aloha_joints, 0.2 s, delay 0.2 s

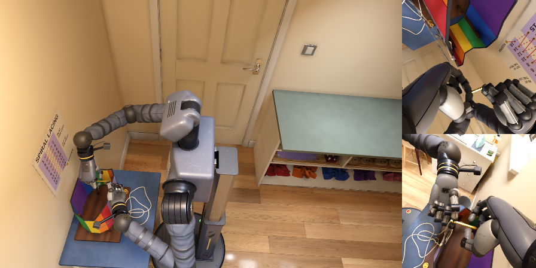R joints 61 20 -58 98 86 -87 -16, 433 21 391, -22 -9 -97, 1 100 -10, 7, tips 17 31 106, 19 62 108, 7 44 71, -10 41 62, -21 40 56. L joints -11 21 -17 128 72 -49 131, 401 10 394, 39 -81 45, -16 42 89, 0, tips 17 -37 107, 19 -52 108, 7 -44 67, -10 -41 60, -21 -40 54. Torso joints 923. Base. Camera 46 649 1600, -4 -61 -79, -100 -3 7
[-0.198, 0.358, -0.292, 2.234, 1.255, -0.848, 2.278, 0.00, 0.017, -0.037, 0.107, 0.019, -0.052, 0.108, 0.007, -0.044, 0.067, -0.010, -0.041, 0.060, -0.021, -0.040, 0.054, 1.059, 0.346, -1.013, 1.713, 1.492, -1.514, -0.272, 0.07, 0.017, 0.031, 0.106, 0.019, 0.062, 0.108, 0.007, 0.044, 0.071, -0.010, 0.041, 0.062, -0.021, 0.040, 0.056, 0.923, 0.000, 0.000, 0.000]

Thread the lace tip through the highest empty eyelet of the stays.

[-0.200, 0.359, -0.292, 2.236, 1.255, -0.847, 2.277, 0.00, 0.018, -0.040, 0.105, 0.020, -0.048, 0.106, 0.006, -0.044, 0.067, -0.010, -0.042, 0.060, -0.021, -0.041, 0.054, 1.065, 0.344, -1.011, 1.715, 1.496, -1.518, -0.267, 0.06, 0.017, 0.032, 0.106, 0.018, 0.062, 0.108, 0.007, 0.044, 0.073, -0.009, 0.040, 0.066, -0.021, 0.040, 0.058, 0.923, 0.000, 0.000, 0.000]
